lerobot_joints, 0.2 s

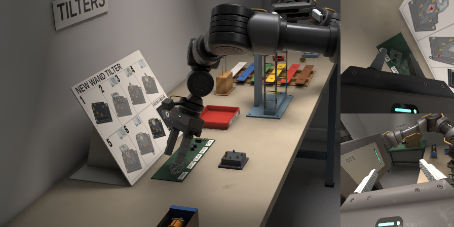R joints 65 39 -40 117 -48 49 -100, 377 -73 355, -50 86 -7, 87 50 0, 110. L joints 103 26 -124 91 -73 -11 26, 616 330 54, 26 33 -91, 79 -62 0, 54. Torso joints 717. Base. Camera -24 1592 672, 43 -84 -33, -90 -44 -6
{"right_j1.pos": 64.7, "right_j2.pos": 39.1, "right_j3.pos": -40.0, "right_j4.pos": 117.1, "right_j5.pos": -47.9, "right_j6.pos": 49.0, "right_j7.pos": -99.9, "right_grip.pos": 100, "left_j1.pos": 103.4, "left_j2.pos": 26.0, "left_j3.pos": -123.7, "left_j4.pos": 90.6, "left_j5.pos": -72.8, "left_j6.pos": -10.9, "left_j7.pos": 25.7, "left_grip.pos": 49, "t1.pos": 716.9, "forward.pos": 0.0, "left.pos": 0.0, "turn_left.pos": 0.0}

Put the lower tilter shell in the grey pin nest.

{"right_j1.pos": 64.7, "right_j2.pos": 39.1, "right_j3.pos": -40.0, "right_j4.pos": 117.1, "right_j5.pos": -47.9, "right_j6.pos": 49.1, "right_j7.pos": -99.9, "right_grip.pos": 100, "left_j1.pos": 103.5, "left_j2.pos": 26.0, "left_j3.pos": -123.9, "left_j4.pos": 90.8, "left_j5.pos": -72.7, "left_j6.pos": -10.9, "left_j7.pos": 25.9, "left_grip.pos": 49, "t1.pos": 717.0, "forward.pos": -0.1, "left.pos": 0.0, "turn_left.pos": 0.0}
